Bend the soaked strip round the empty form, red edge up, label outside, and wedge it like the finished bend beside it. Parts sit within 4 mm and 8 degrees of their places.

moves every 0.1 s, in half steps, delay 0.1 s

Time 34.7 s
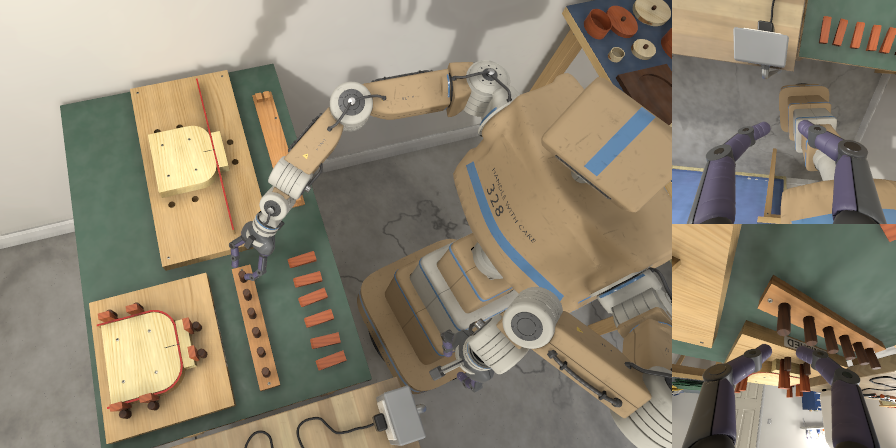C567 R455806345460582458573500432028t500478646i500522647e518728414 L568747282500600500455500589032t500524646i500476647e616675258

hold
hold
R503518500
R500540500
R500540500
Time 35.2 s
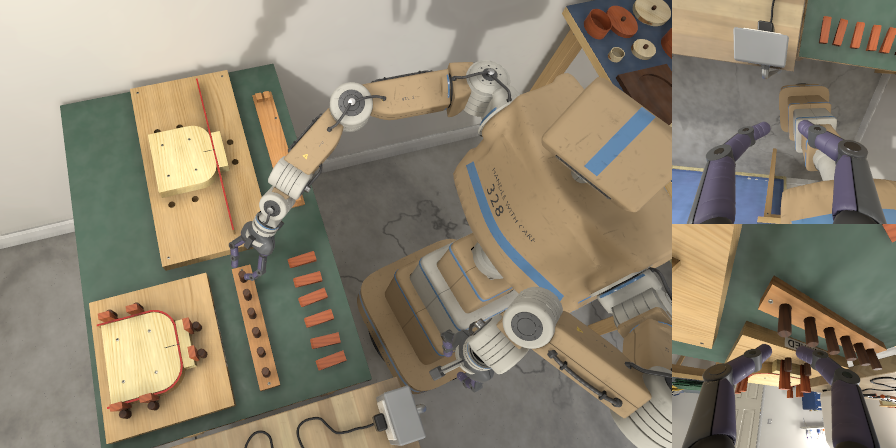C567 R455808346460582458573500432028t500478646i500522647e518729414 L568747282500600500455500589032t500524646i500476647e616675258

R501528502500500500500
R504512502
hold
hold
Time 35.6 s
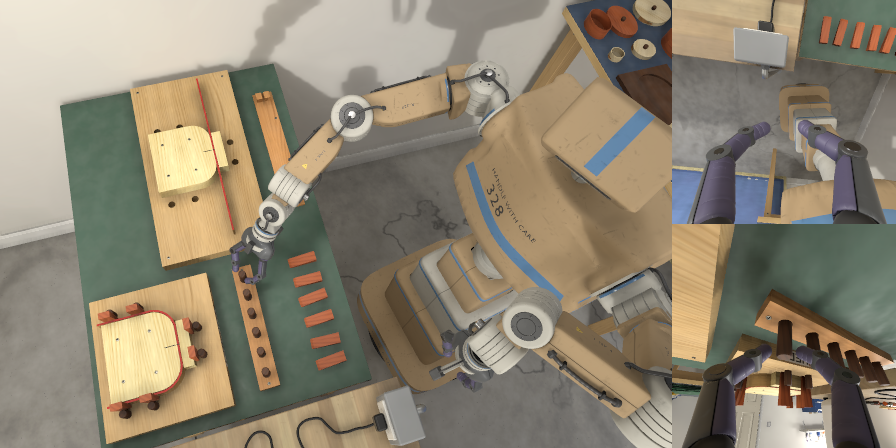C567 R455815345461582458573500432028t500478646i500522647e519734411 L568747281500600500455500589032t500524646i500476647e616675258

hold
Rt500506500i500495500
hold
Rt500506500i500495500
Rt500506500i500495500
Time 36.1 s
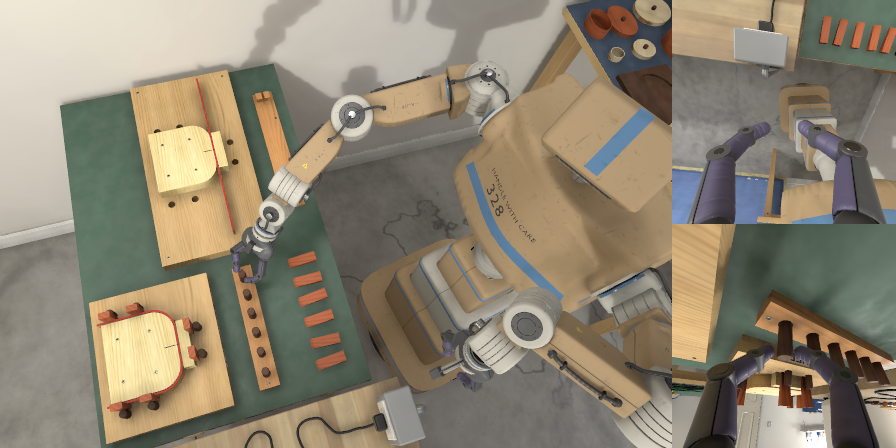C567 R455815346461582458573500432020t500482646i500519647e519734411 L568747281500600500455500589032t500524646i500476647e616675258

Rt500506500i500495500
Rt500504498i500493498
Rt500511494i500482492
Rt500517491i500472486
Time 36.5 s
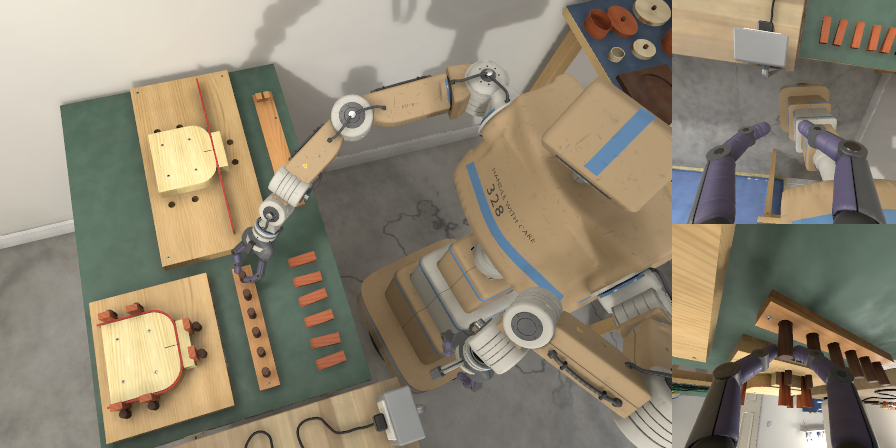C567 R455815346461582458573500432015t500485647i500517648e519734411 L568747281500600500455500589032t500524646i500476647e616675258

R504484502t500519491i500472486
R504458502i500472486
R504442507500502500500
R502438517503506500500
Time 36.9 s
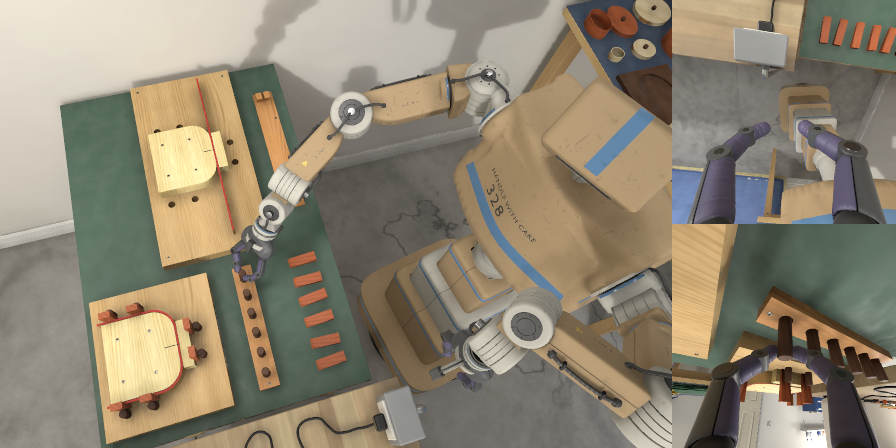C567 R455810346460582458573500432013t500486646i500515646e518730414 L568747281500600500455500589032t500524646i500476647e616675258

R498440544504510499500
R493440575506514500500
R491444600506516500500e496456566 Le493502504
R490450617508518501500
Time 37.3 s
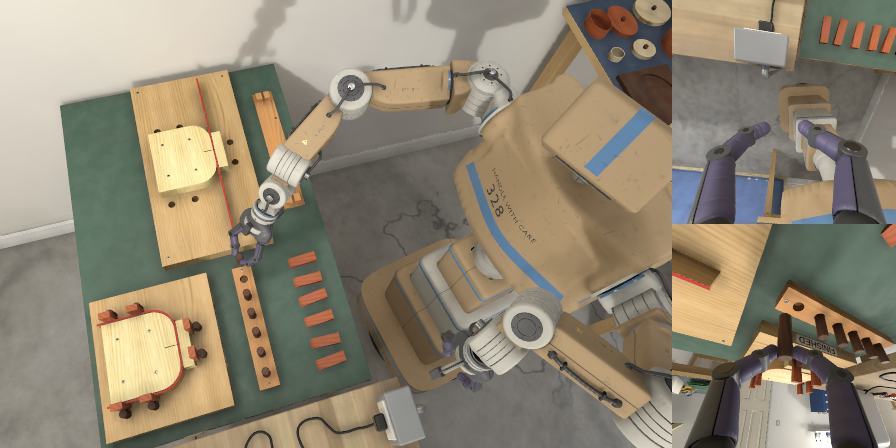C567 R454799355458583463568502427013t500486646i500515646e517723422 L568747281500600500455500589032t500524646i500476647e616675258

R488462624508520501500
R487472622507518502500
R486478625505518503500
R486482625505520503500
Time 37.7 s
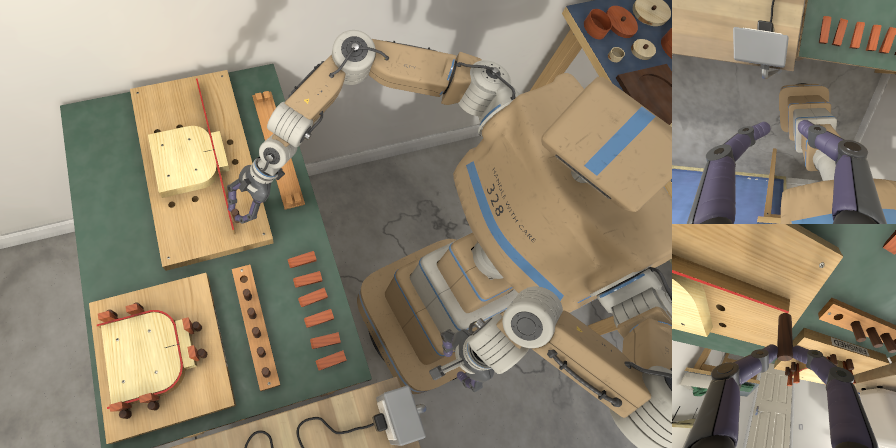C567 R450791381452584474557507418013t500486646i500515646e519717440 L568747282500600500455500589032t500524646i500476647e616675258

R486492625508520503500
R487500622507520505500e522500553
R488512618505520506500e519504547
R492522604505518506500
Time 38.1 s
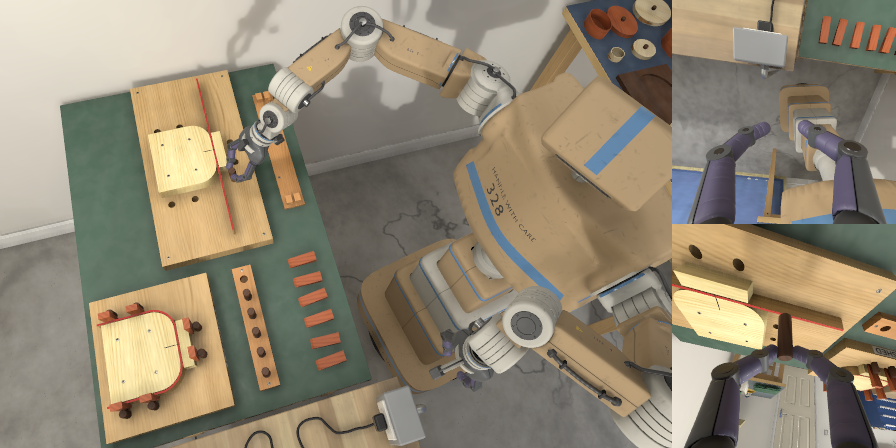C567 R446790412446583486542513410013t500486646i500515646e525716458 L568747282500600500455500589032t500524646i500476647e616675258

R494532582505516506500
R496538554505514506500
R500540524504510505500
R502544509
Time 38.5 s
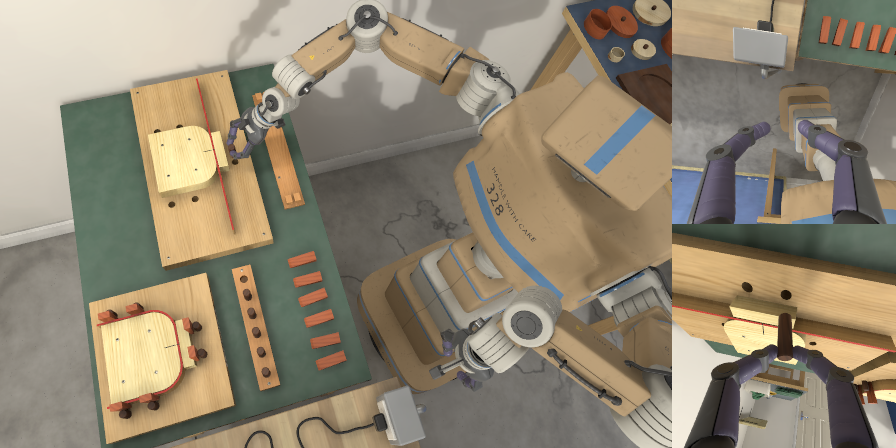C567 R444797427442581494533517407013t500486646i500515646e527720462 L568747282500600500455500589032t500524646i500476647e616675258

R503538500
R504530499
R504518499
hold
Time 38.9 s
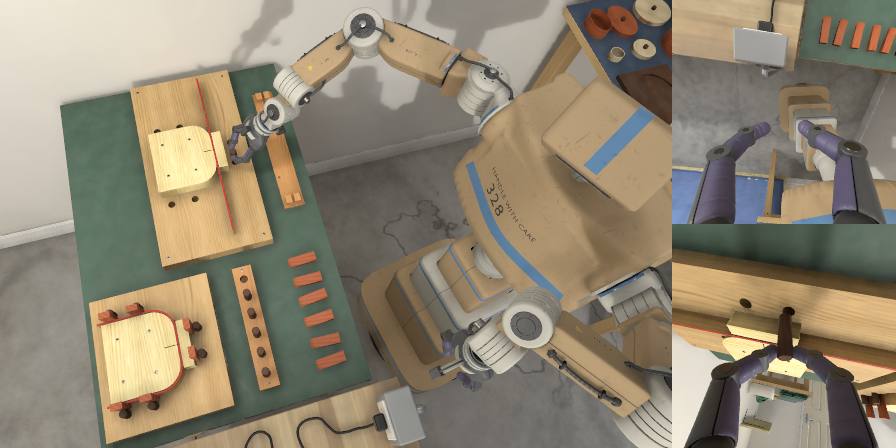C567 R444806429441581496530518406013t500486646i500515646e526724460 L567747282500600500455500589032t500524646i500476647e616675258

R504498499
hold
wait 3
R502496496
hold
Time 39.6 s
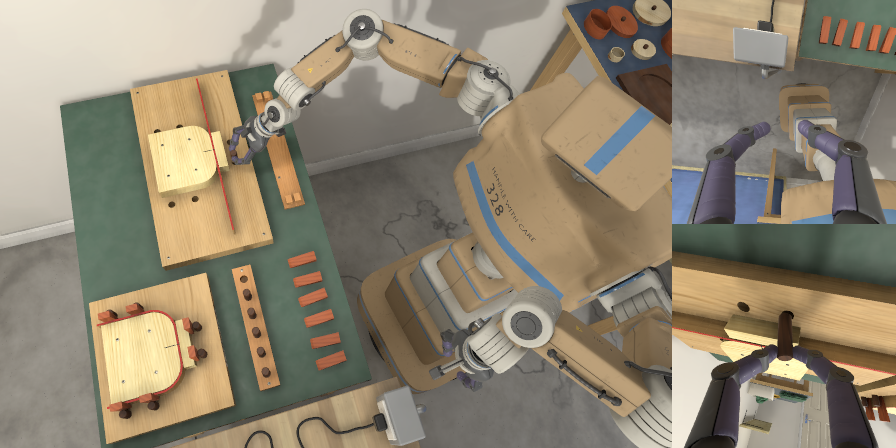C567 R444807429441581496530518406013t500486646i500515646e526724460 L568747282500600500455500589032t500524646i500476647e616675258

R503494497
hold
hold
hold
R501496502
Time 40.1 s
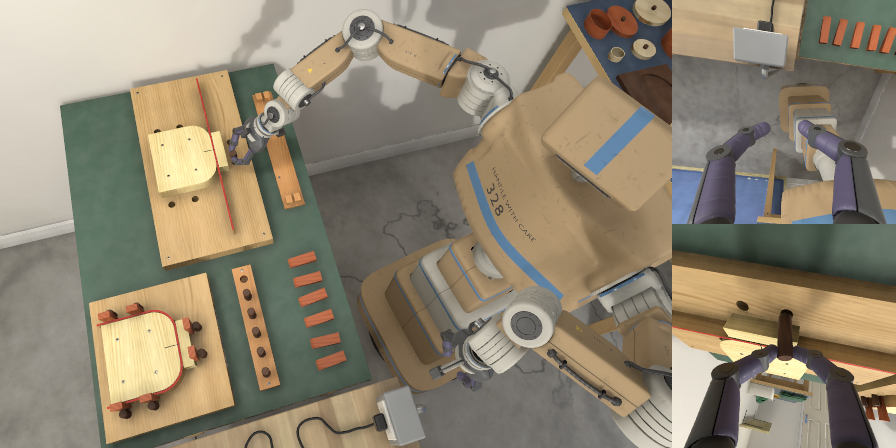C567 R444807428441581496531518406013t500486646i500515646e526724460 L568747282500600500455500589032t500524646i500476647e616675258

R501496504
R501498502
R504500499
R505502496
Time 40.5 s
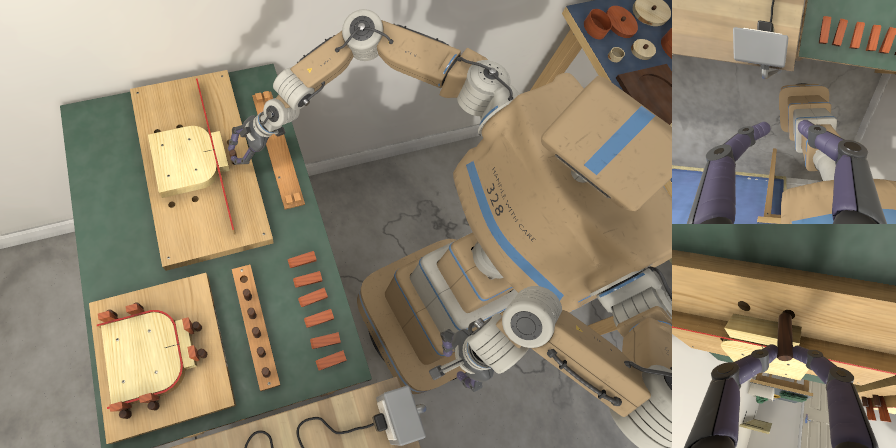C567 R444807429441581496531518406013t500486646i500515646e526725460 L568747282500600500455500589032t500524646i500476647e616675258

R505500496
R503500495
R505500496
R505500496
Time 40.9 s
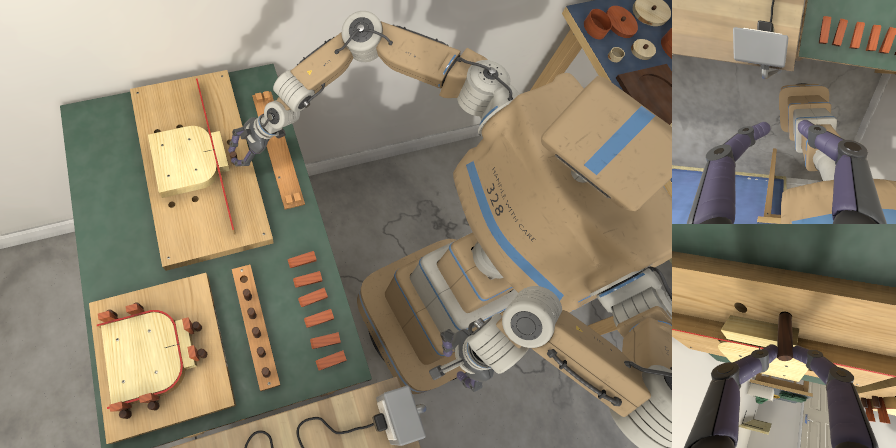C567 R444808428441581496531518406013t500486646i500515646e526725459 L568747282500600500455500589032t500524646i500476647e616675258

R504500499499500498500
R503500503493500498500
R501500507486500496500
R499500511482500494500
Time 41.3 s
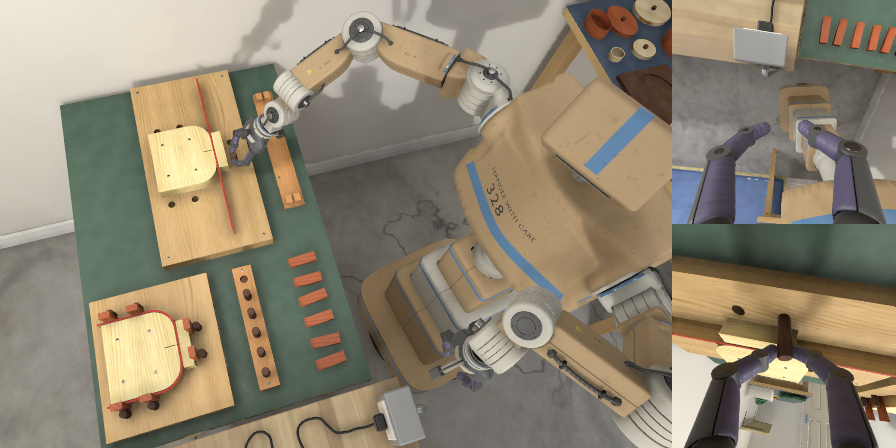C567 R444809429443581492531512406013t500486646i500515646e527726461 L568747282500600500455500589032t500524646i500476647e616675258

R499500511482500494500
R501500510483500496500
R501502510483500496500
R501502504
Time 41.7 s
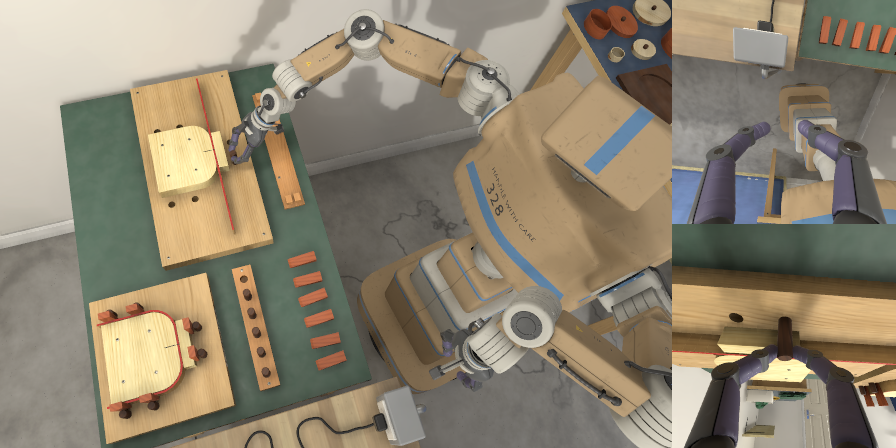C567 R443810431446582481531498405013t500486646i500515646e528727463 L568747282500600500455500589032t500524646i500476647e616675258

R503504500497498500500
R503506500
R503508500498500501500
R504508499
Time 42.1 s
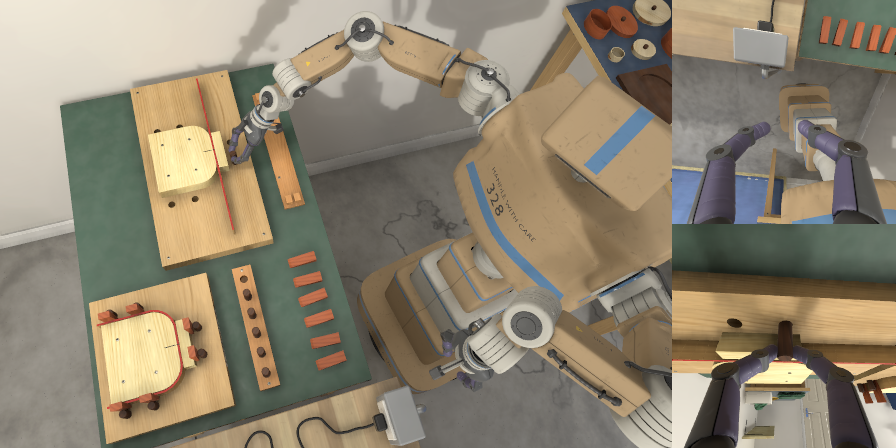C567 R443812431446582479532497405013t500486646i500515646e528728463 L568747282500600500455500589032t500524646i500476647e616675258

R504508499
R503506497
R502506499
R503504500
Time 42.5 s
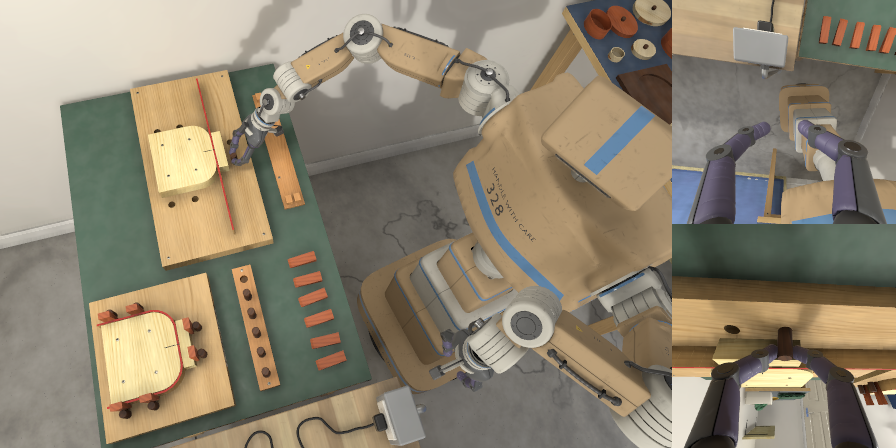C567 R443815431446582479531497405013t500486646i500515646e528730462 L568747282500600500455500589032t500524646i500476647e616675258

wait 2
Rt500515494i500476489
Rt500506498i500491497
Rt500499500i500501500
Rt500497500i500503500
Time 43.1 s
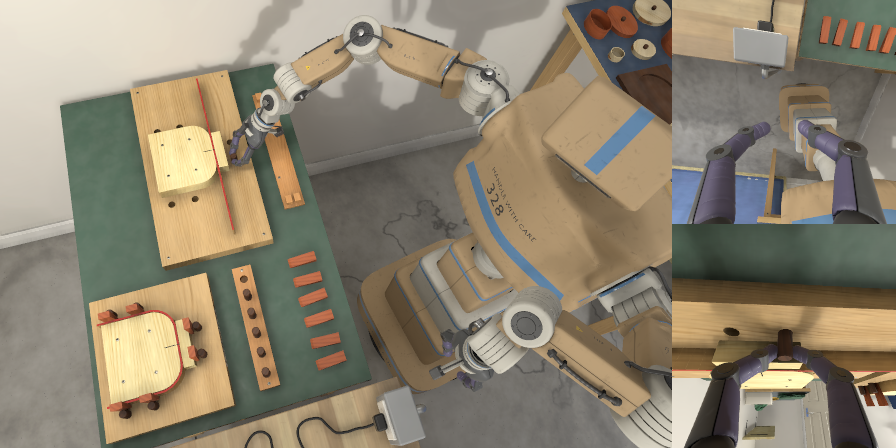C567 R443815431446581479531497405014t500486646i500516647e528730462 L568747282500600500455500589032t500524646i500476647e616675258

Rt500495500i500504500
Rt500493500i500505500
hold
Ri500502500
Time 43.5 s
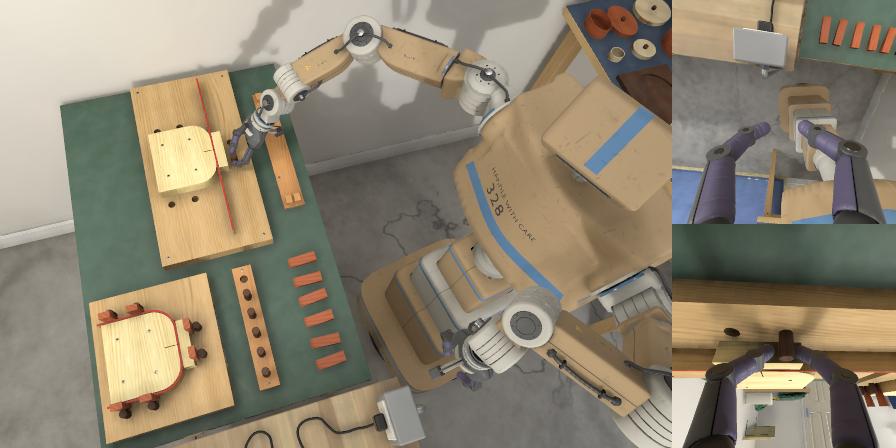C567 R443816431446582479531497405027t500478646i500522647e528730462 L567747282500600500455500589032t500524646i500476647e616675258

R504494499
R503476497
R503454497
R505450485502496499500
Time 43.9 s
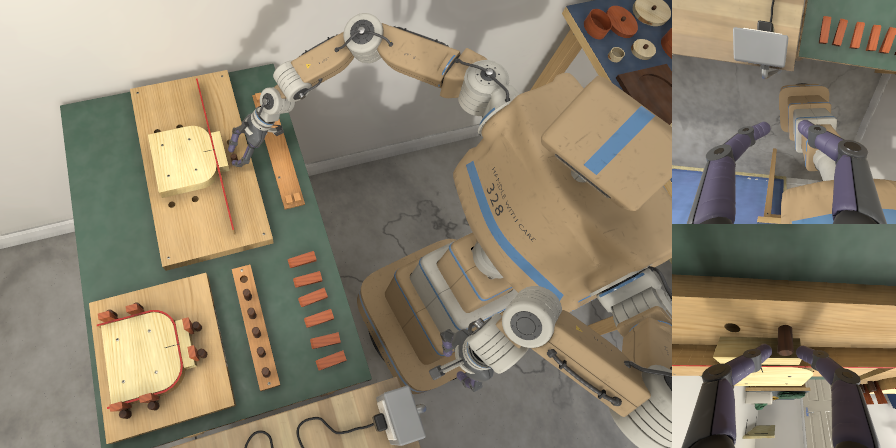C567 R443813431446581479531497405028t500477646i500522647e528729462 L567747282500600500455500589032t500524646i500476647e616675258

R510454465502492499500
R514462430502488499500e485476476
R517468401502484499500
R520474377502482499500
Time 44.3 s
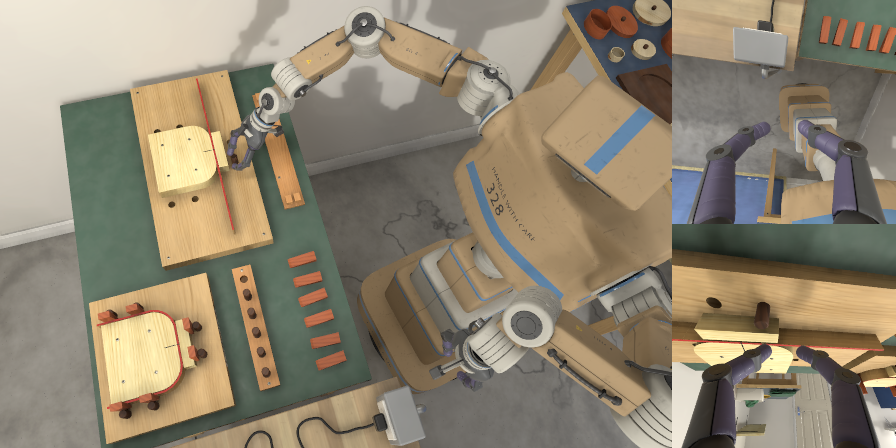C567 R445803417448582475539497408029t500477646i500522647e526723460 L568747282500600500455500589032t500524646i500476647e616675258

R524480368502484499500
R524486368503484500500
R525488367503482500500
R524490363500482500500e474498409
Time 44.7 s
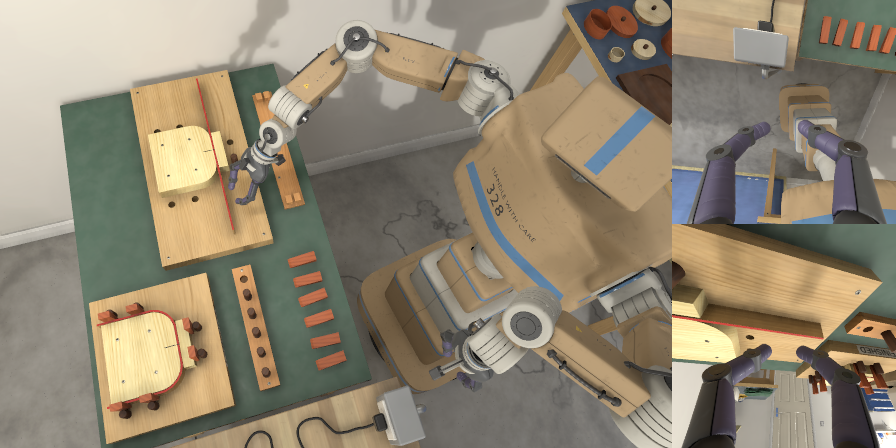C567 R450801388452583471551499414029t500477646i500522647e520722446 L567747282500600500455500589032t500524646i500476647e616675258

R524492366500482500500e479498402
R524494363500482500500e484504392
R526498364501482502500e493510387
R525502370500482503500e501512388
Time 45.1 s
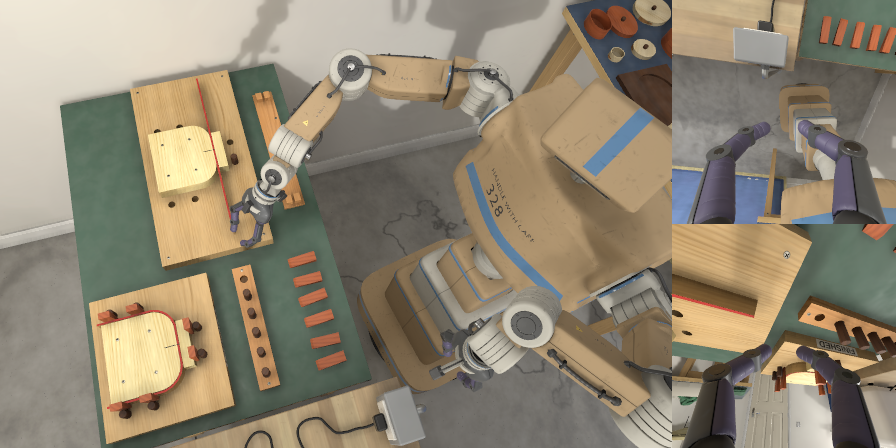C567 R454800362456583465561499420029t500477646i500522647e517722430 L568747282500600499455500589032t500524646i500476647e616675258

R522506381500484503500
R520514401500484503500
R515518426498486501500
R512522455498490501500
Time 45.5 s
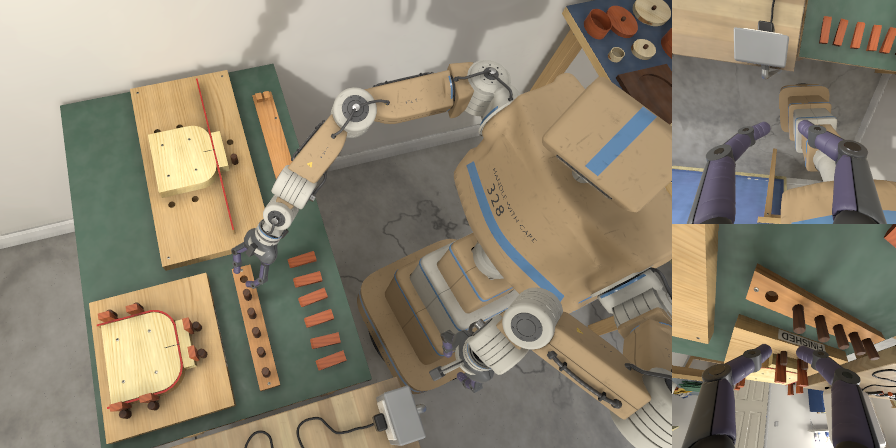C567 R458803338460583461570500429029t500477646i500522647e519725408 L568747281500600500455500589032t500524646i500476647e616675258

R507520481500494503500
R505512496
hold
hold
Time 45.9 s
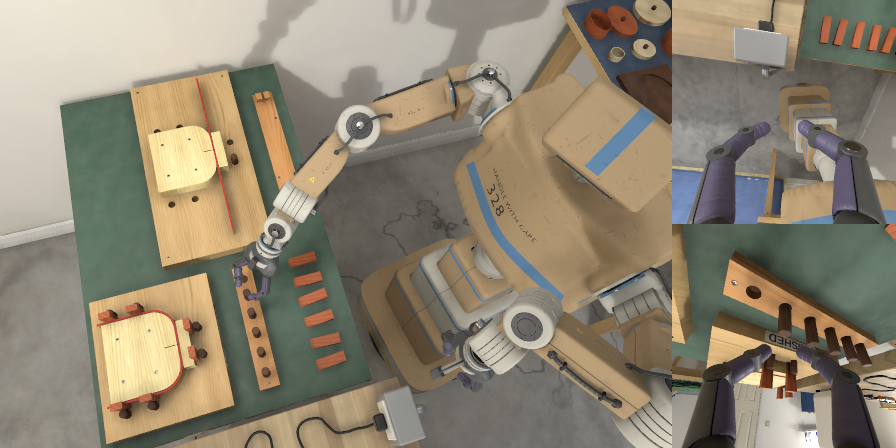C567 R458807333461582459573500431029t500477646i500522647e522729401 L568747281500600500455500589032t500524646i500476647e616675258

hold
hold
R504498505
R505498506
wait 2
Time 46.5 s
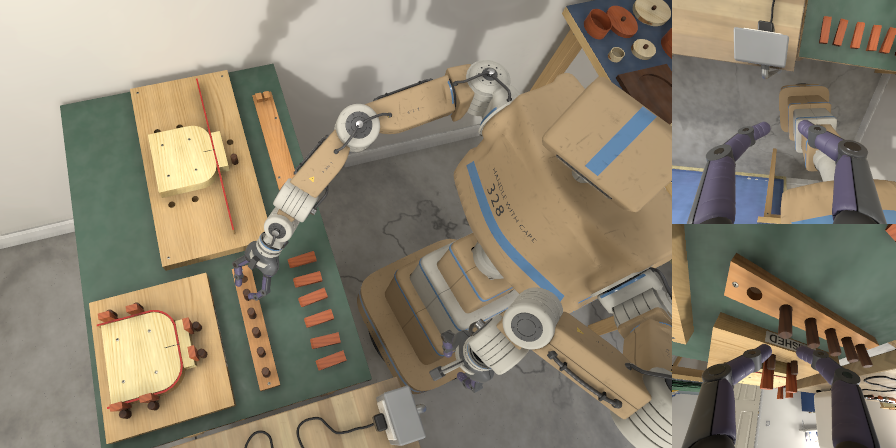C567 R458807334461582459573500431029t500477646i500522647e521729402 L568747281500600500455500589032t500524646i500476647e616675258

hold
R503518503
R504536502497498500500
R504536502
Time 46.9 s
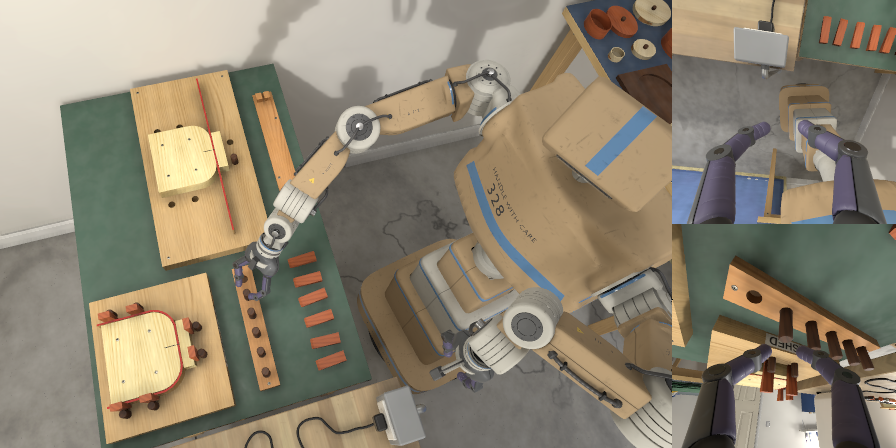C567 R458811334461582459573500431029t500477646i500522647e522730401 L568747281500600500455500589032t500524646i500476647e616675258

R504524502
hold
R505500503
hold
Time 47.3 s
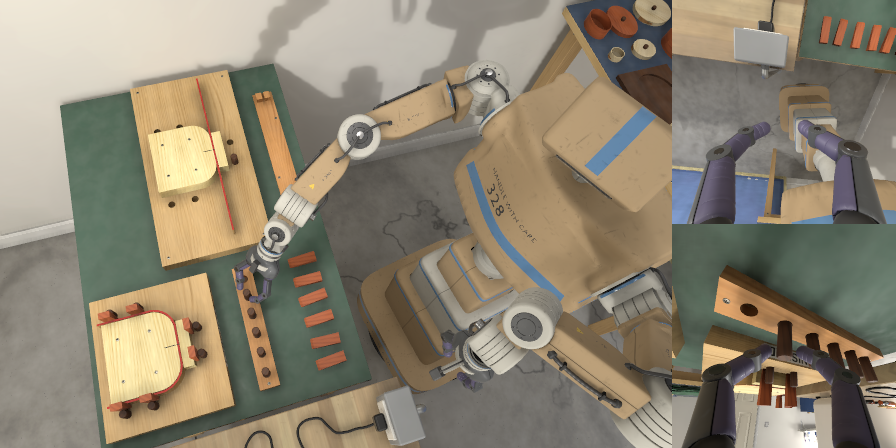C567 R458815333461582458573499432029t500477646i500522647e523735400 L568747281500600500455500589032t500524646i500476647e616675258

hold
Rt500505500i500495500
hold
Rt500505500i500495500
Rt500505500i500495500
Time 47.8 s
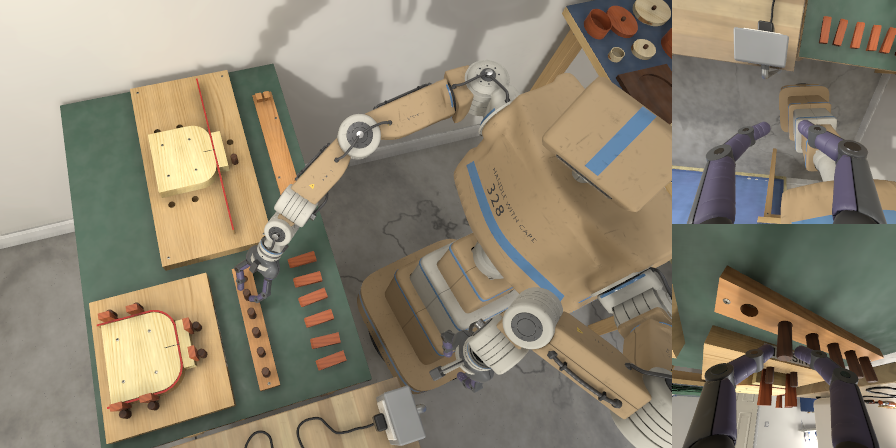C567 R458815334461582458573499432022t500481646i500519647e523735400 L568747281500600500455500589032t500524646i500476647e616675258

Rt500505500i500495500
Rt500501500i500498500
Rt500507497i500488495
Rt500514493i500478489
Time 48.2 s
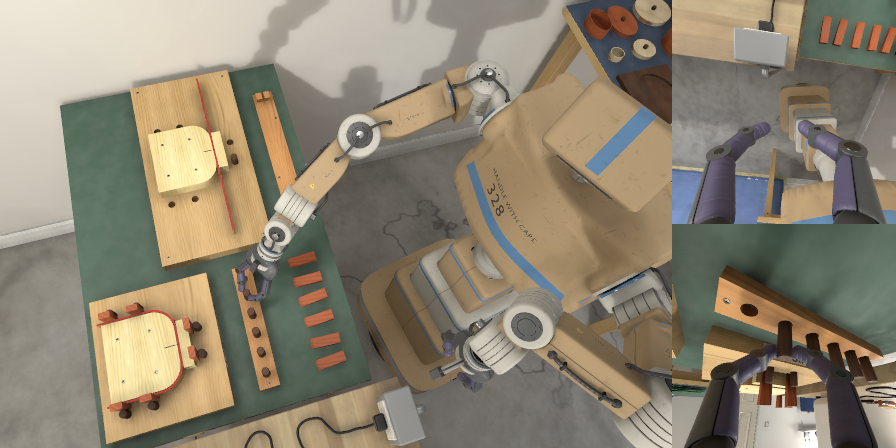C567 R458815334461582458573499432016t500484647i500517647e523735400 L568747281500600500455500589032t500524646i500476647e616675258

R504492502t500519490i500472485
R504472502t500518491i500473486
R504450505t500518492
R502444514501504502500
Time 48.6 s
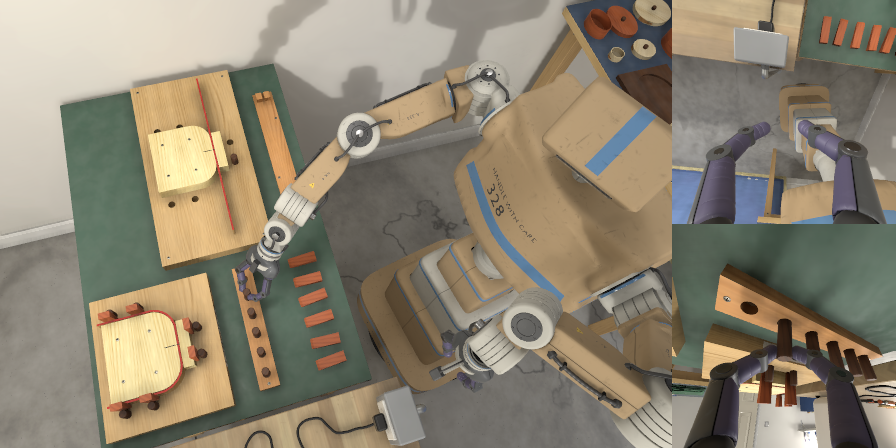C567 R458813333461582458573499432013t500486645i500515646e522734401 L568747281500600500455500589032t500524646i500476647e616675258

R499446530503506500500
R496448559504510499500
R489448589506512500500
R483452612506514500500e485458581
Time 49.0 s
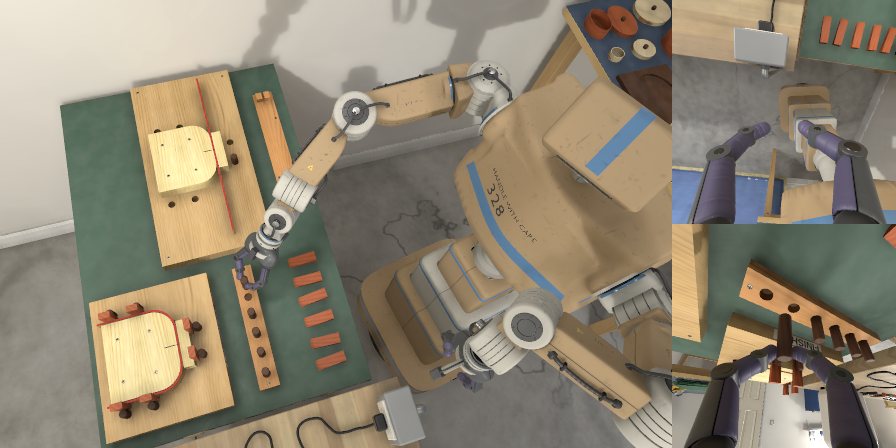C567 R457802340459582461570501429013t500486645i500515646e519725409 L568747281500600500455500589032t500524646i500476647e616675258

R484460622506514500500e495460583
R482466626506514500500e501472584
R482470629507514502500
R482476626507514502500
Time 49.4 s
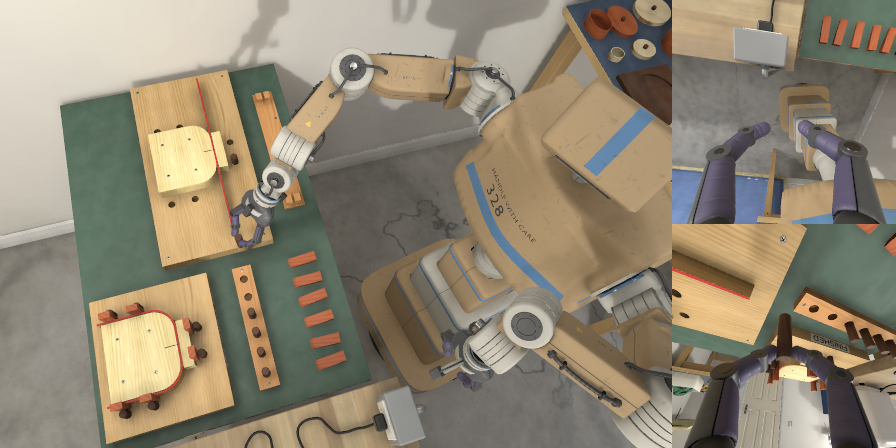C567 R452793369454583470561505421013t500486645i500515646e518716435 L568747282500600500455500589032t500524646i500476647e616675258

R481480625504514502500
R481484628504514502500
R482488629505516503500
R482494626505516503500e521500555
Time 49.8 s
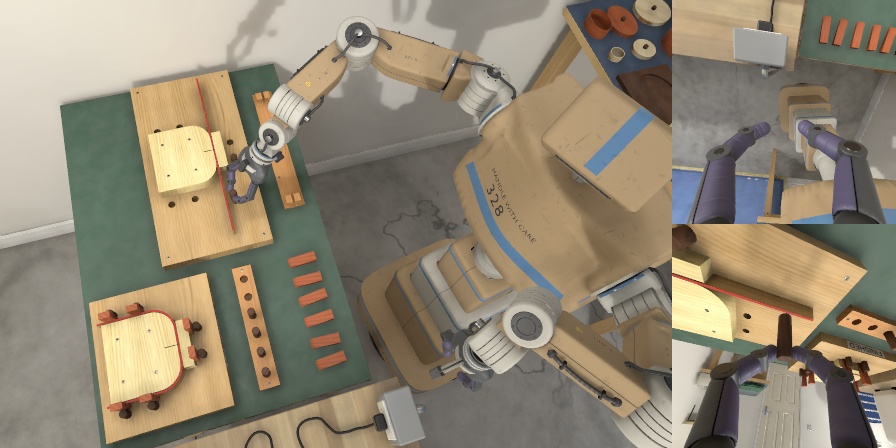C567 R448790394450583477553508416013t500486645i500515646e521715448 L568747282500600500455500589032t500524646i500476647e616675258

R481498625505514503500e522498547
R481502625505514506500
R484510625505516506500
R485518611505516506500
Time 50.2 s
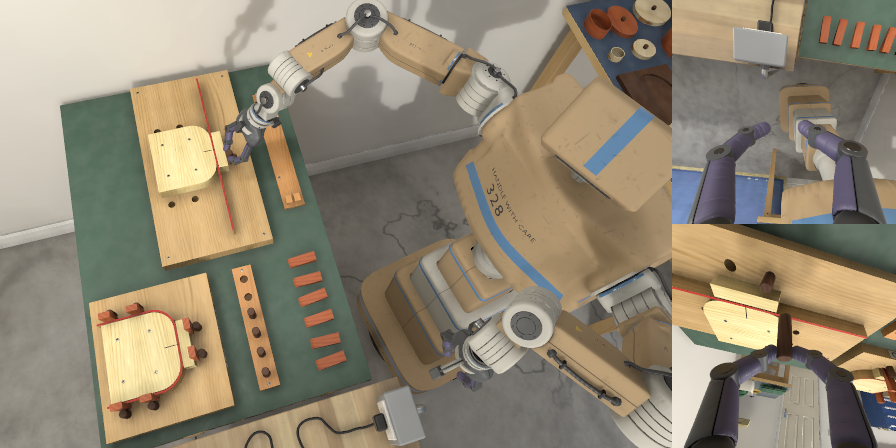C567 R443790426445582486542513410013t500486645i500515646e528717463 L568747282500600500455500589032t500524646i500476647e617675258

R487526593504514505500
R491530566504512505500
R497534539504510505500
R500538516
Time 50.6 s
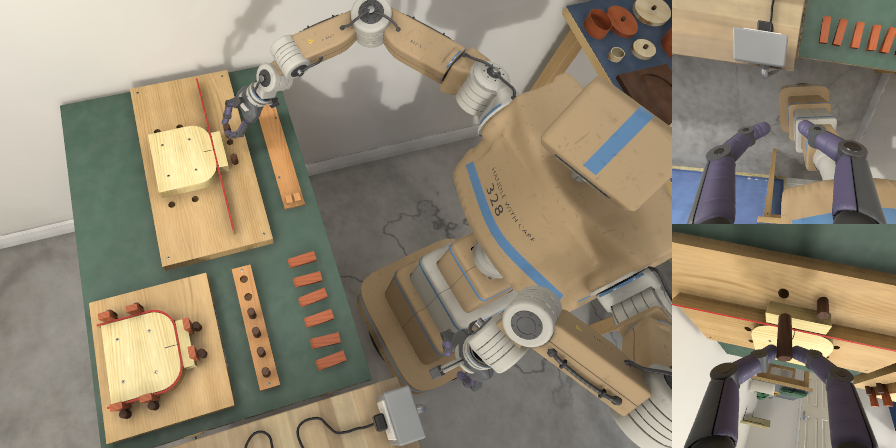C567 R440796443442581493533517407013t500486645i500515646e530720466 L568747282500600500455500589032t500524646i500476647e617675258

R501540504
R504536499
R504526499
hold
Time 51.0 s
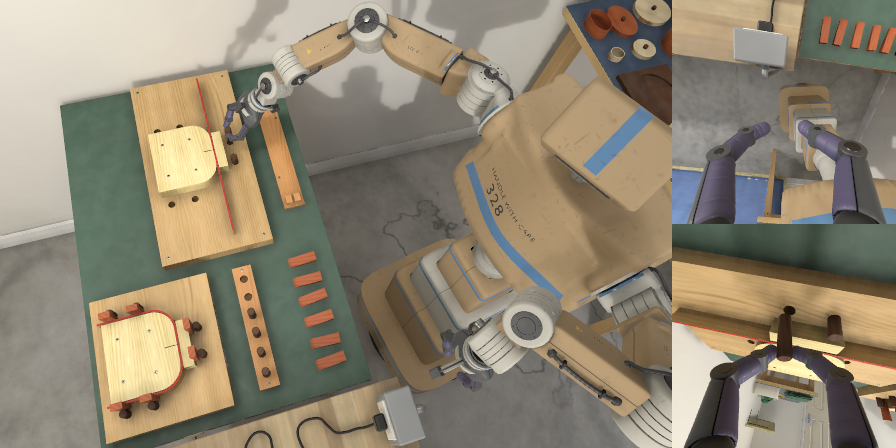C567 R439805445441581496531518407013t500486645i500515646e529724465 L567747282500600500455500589032t500524646i500476647e617675258

R503500497
hold
R504496499
hold
R502494499
R500494497
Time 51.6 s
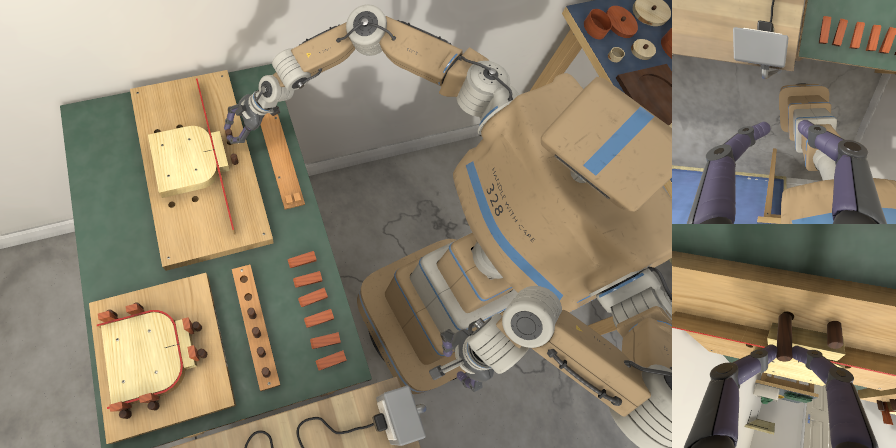C567 R439807445441580496531518407013t500486645i500515646e529725464 L568747282500600500455500589032t500524646i500476647e616675258

R500498497
R502500499
R503500497
R505500496
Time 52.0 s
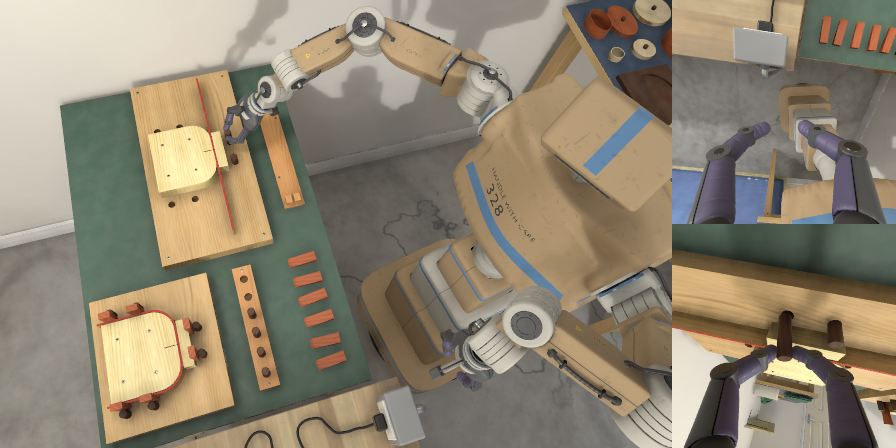C567 R439807445441580496531518407013t500486645i500515646e528725464 L568747282500600500455500589032t500524646i500476647e616675258

R506500495
R505500496
R505500496
R503500497
